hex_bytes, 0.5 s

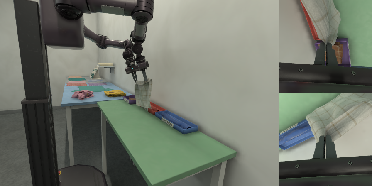R 47 109 990, 31 94 14, -8 -12 99, 3. L -24 142 1145, 31 94 14, -94 32 -8, 3. Base. Camera 365, 1 21 98, 100 -3 0

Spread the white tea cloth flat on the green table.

7EE80F8D47ED808833F3F7F27E38F87FF80E82FF4F800800800
